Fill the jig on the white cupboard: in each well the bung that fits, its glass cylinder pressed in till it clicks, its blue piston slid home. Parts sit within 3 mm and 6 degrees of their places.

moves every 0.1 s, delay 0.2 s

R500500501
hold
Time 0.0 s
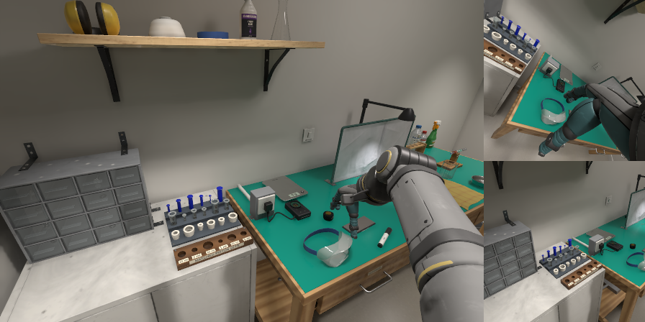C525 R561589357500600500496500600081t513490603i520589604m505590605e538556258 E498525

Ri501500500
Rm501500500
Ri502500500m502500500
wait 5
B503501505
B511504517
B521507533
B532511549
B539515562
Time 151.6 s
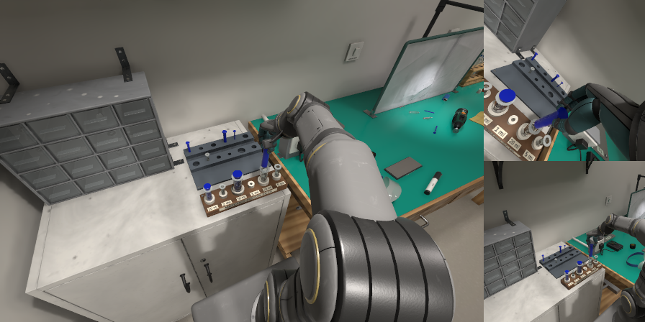C546 R518602367499600505460495592014t513526605i520552605m505552605e524542265 E476546

R499503501501500497500
R499506501502500495500
R499508501502500495500
R500509501
R500510501
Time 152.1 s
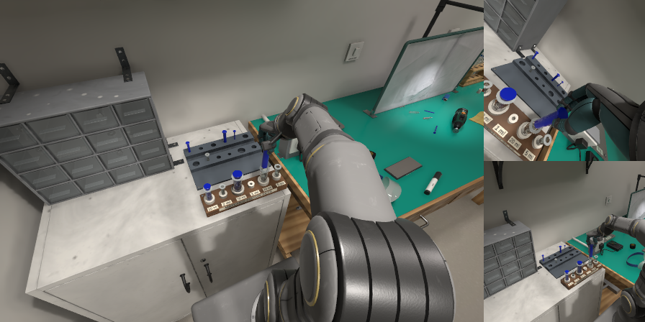C546 R518603367501600505460496592014t513526605i520552605m505552605e524542265 E476546

R500511501
R500508501
hold
hold
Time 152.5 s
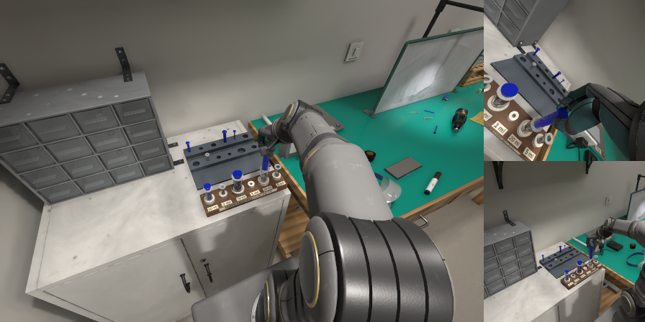C546 R518606367504600507460495592014t513526605i520552605m505552605e524542265 E476546

Rt502507498m500495498
hold
hold
R500510500500500500500t501511497i499495499m499494497
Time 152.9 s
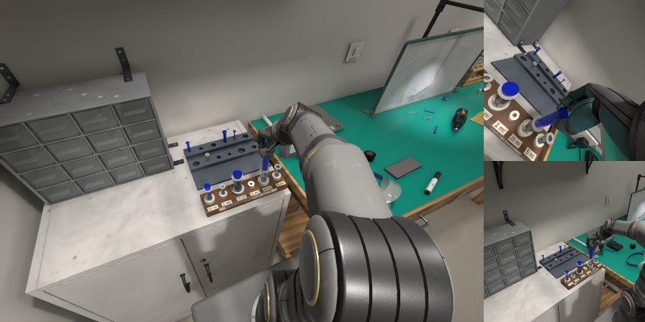C546 R518607367504600507460495592013t513526605i520552605m506552605e524542265 E476546

R500518500t501512496
R500527500500500499500t501513496i499494498m499493497
R500530501
R500530501500500499500
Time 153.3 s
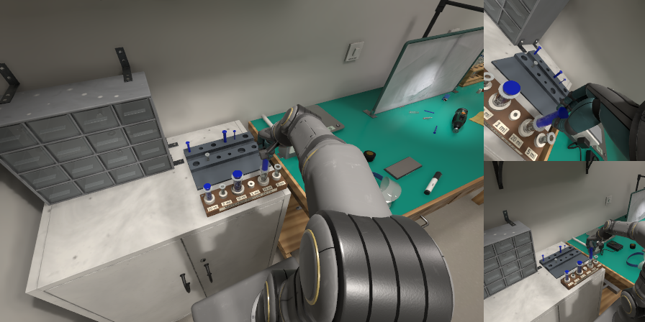C546 R518609367504600507460495592012t513526604i520552605m505551605e524542266 E476546

R500527501t501509497i500496499m500495498
R500520501t500503500i500499500m500498500
R500513501500500500500t500499500i500501500m500501500
Rt500499500i499501500m500501500
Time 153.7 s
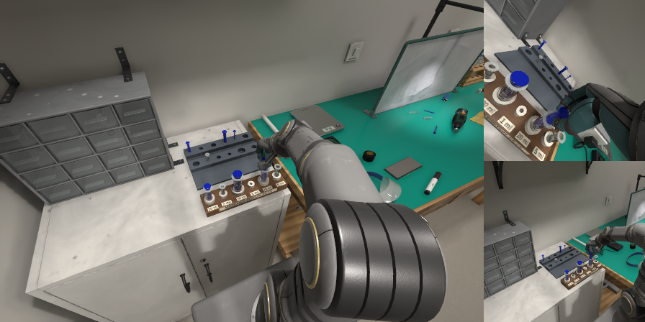C546 R518618367505600507460495592012t513526604i520551605m504551605e525542269 E476546

Rt500499500i500502500m500502500
Rt500498500i500503500m500503500
Rt500495500i500506500m500507500
Rt500491500i500509500m500509500
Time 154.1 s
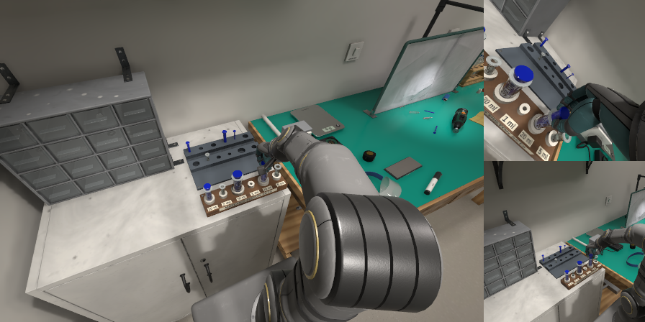C546 R518621367505600507460495592016t513524604i520553605m504552605e525542270 E476546

Rt500493500m501508500
hold
hold
R500496501
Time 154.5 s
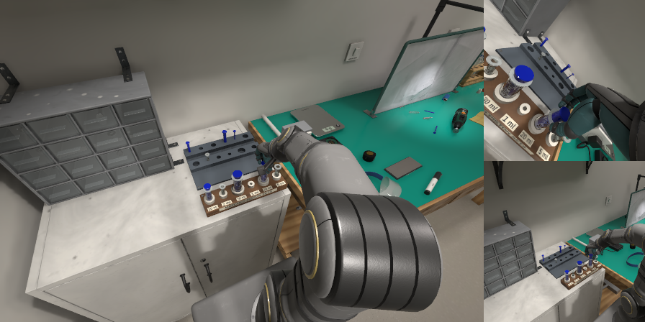C546 R518621367505600507460495592032t513517605i520561605m505561605e525542270 E476546

R500489501
R500482501
R500478500
R499480505498500502500
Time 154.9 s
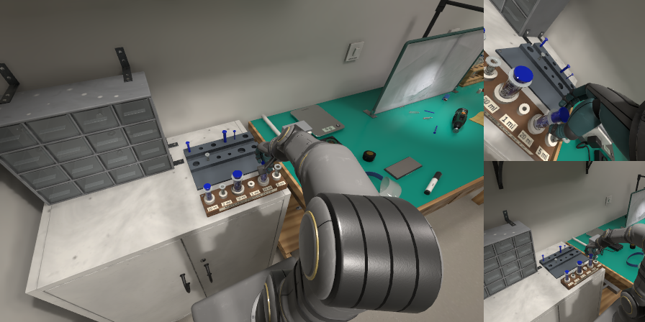C546 R518620367505600507460495592035t513516605i520563605m505563605e525542269 E476546

R497487512494500504500
R495495517492500505500
R494500518
R495503513
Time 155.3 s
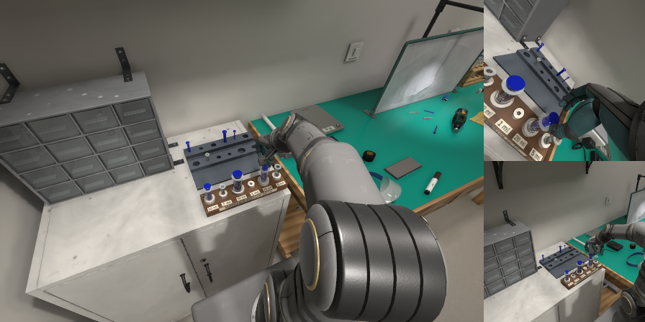C546 R517614367504600506460496592035t513516605i520563605m505563605e525542269 E476546

R497505507
R499508503
R500511501
R500513500
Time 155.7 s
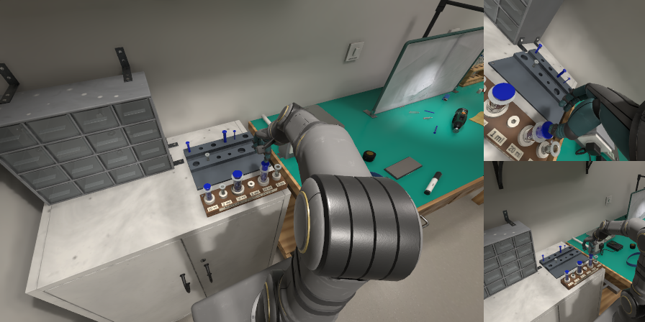C546 R516614372500600500460500592035t513516605i520563605m505563605e525542275 E476546

R500514500
R501513500
Rt499500500
R500504500
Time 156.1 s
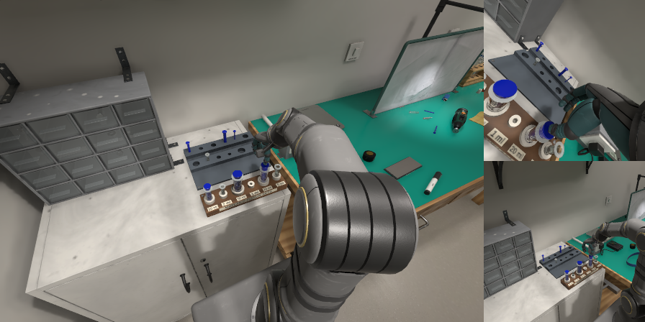C546 R515617372500600500460500592035t513515604i520563605m505563605e525542277 E476546

R500501501
R500496502t499499500
R500490502
R500488501
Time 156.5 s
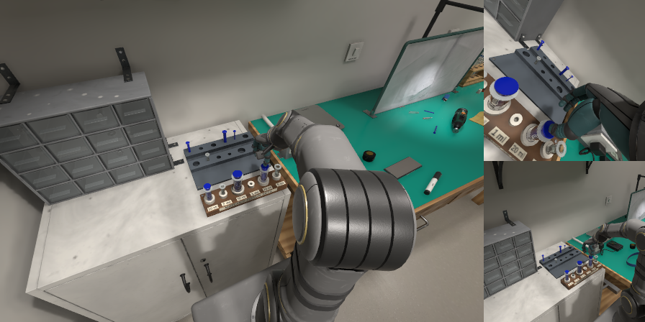C546 R516618372500600500460500592035t513516604i520563605m505563605e525542277 E476546

hold
R500496500
hold
hold
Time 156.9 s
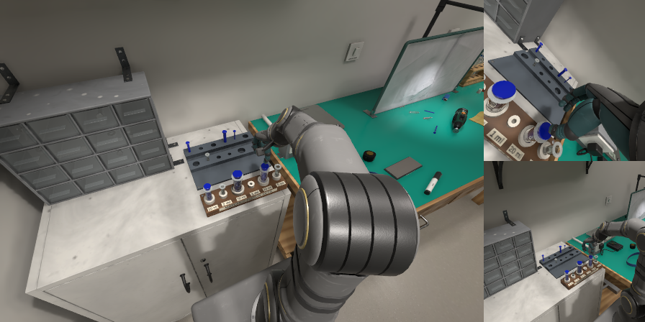C546 R516615372500600500460500592035t513515604i520563605m505563605e525542276 E476546

hold
R495500507t500503500i500497500m500497500
R490500516t500502500i500499500m500499500
R480500529t501506499i500498500m500498500
R472500541t500503500i500498500m500497500
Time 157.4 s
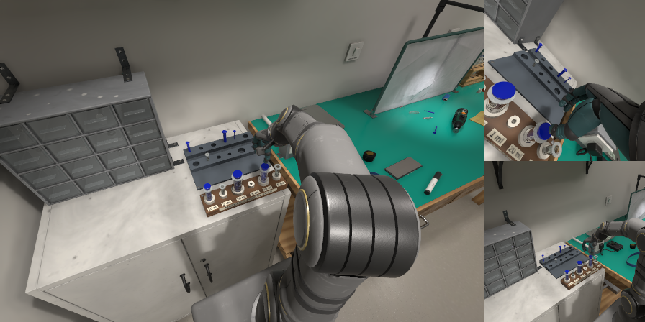C546 R515615372500600500460500592034t513516604i520562605m505563605e525542276 E476546

R466500549t500503500m500498500
R463501553t500500501
R462502554t500502500m500499500
R462503554t500507499i500497500m500496500e490520550
